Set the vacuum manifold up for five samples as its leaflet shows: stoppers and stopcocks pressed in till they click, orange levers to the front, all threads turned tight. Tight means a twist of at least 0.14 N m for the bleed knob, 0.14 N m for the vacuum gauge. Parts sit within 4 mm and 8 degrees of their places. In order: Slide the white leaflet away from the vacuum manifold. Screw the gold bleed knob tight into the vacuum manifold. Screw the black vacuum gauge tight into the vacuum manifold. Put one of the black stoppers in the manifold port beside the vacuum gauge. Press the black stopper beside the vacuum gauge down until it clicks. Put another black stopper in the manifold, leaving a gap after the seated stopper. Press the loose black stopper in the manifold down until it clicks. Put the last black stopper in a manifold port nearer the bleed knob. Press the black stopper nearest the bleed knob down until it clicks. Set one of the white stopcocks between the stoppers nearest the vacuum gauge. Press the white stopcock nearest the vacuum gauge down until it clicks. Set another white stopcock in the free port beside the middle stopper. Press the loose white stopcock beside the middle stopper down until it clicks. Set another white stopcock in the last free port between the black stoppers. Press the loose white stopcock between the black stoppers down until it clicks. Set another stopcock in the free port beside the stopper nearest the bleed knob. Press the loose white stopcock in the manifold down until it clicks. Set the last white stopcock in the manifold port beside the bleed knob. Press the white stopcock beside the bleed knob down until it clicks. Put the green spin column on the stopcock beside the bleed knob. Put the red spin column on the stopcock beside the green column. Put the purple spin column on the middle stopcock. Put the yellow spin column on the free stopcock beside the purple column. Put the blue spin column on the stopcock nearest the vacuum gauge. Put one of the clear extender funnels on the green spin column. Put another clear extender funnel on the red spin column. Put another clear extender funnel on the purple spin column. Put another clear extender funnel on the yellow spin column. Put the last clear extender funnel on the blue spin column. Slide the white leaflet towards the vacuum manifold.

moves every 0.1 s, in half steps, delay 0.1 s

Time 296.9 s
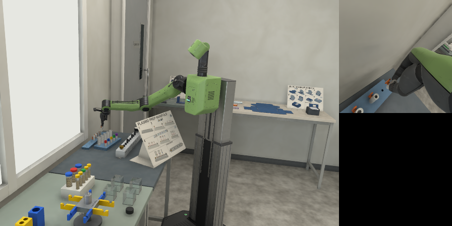C515 R374677815493599512468487594000t515536624i516558625m507544564r490542556e459630800

R507490478514468507500
R510492475512470505500
R510494463506474502500
R511494453502482502500
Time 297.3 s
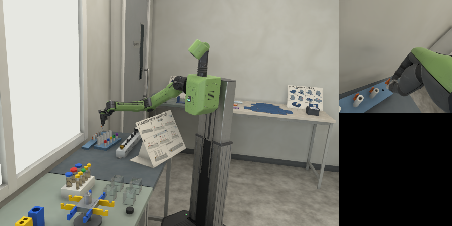C515 R376675810486597518449478583000t515536624i516558625m507545563r490543555e465632807

R511496457494500498500
R506500464488520493500
R504500472485528491500
R503500476485530491500
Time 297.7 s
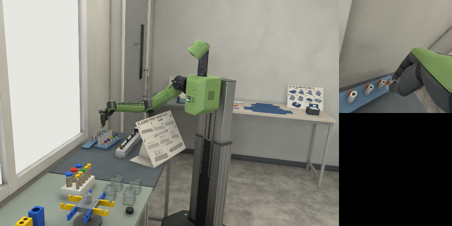C515 R378674802491599512456486589000t515536624i516558625m507545563r490543555e463634801

R505500478484532493500
R507498478486530495500
R510498473488528495500
R510500469488524497500
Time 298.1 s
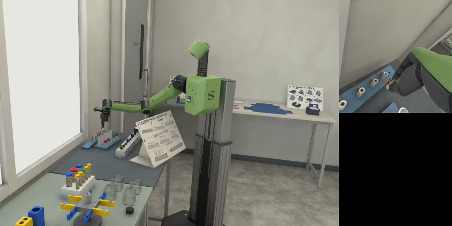C515 R379674796497600502477497597000t515536624i516558625m507545563r490543555e458633793

R505500476494514498500
R502498492498504500500
hold
R500500500500500500500
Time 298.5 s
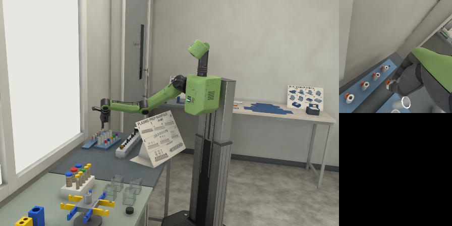C515 R380674793497600500483500598000t515536624i516558625m507545563r490543555e457633790

hold
R500500498 B499500499
B491500491
B477500477
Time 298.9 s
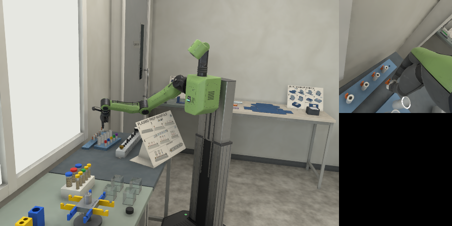C515 R381675795498600500483500599000t515536624i516558625m507545563r490543555e458633791

R506498506 B461501460
B451502449
R508494508 B447503445
B450502450
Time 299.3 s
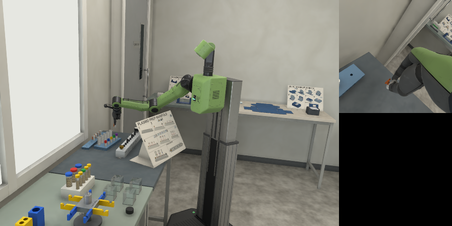C515 R407674831497600500497500600000t515536624i516558625m507545563r490543555e482633816

R496500494 B459502461
B473501474
hold
R495502495
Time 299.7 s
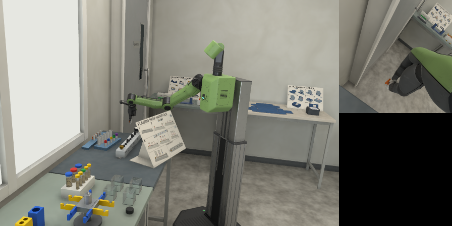C515 R425674851497600500506500600000t515536624i516558625m507545563r490543555e499633830

hold
R499502496
hold
hold
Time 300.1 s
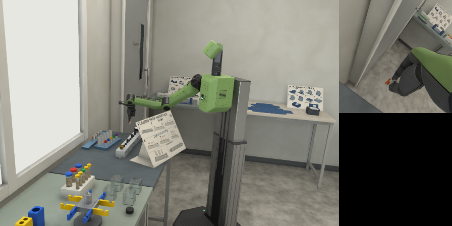C515 R424675849497600500505500600000t515536624i516558625m507545563r490543555e498633829

hold
hold
R504494473500494500500
R514486449500484500500
